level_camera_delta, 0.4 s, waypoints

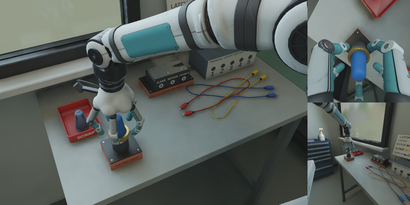R -100 579 517, 0 100 0, 95 0 30, 76, tips 0 -47 146, 43 -15 146, 28 36 146, -26 37 147, -44 -13 146. Base. Camera 702, 0 69 73, 100 0 0

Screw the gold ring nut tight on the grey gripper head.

R500430500500503500514t500493500i507498500m504507500r495506500l493497500 B501500500
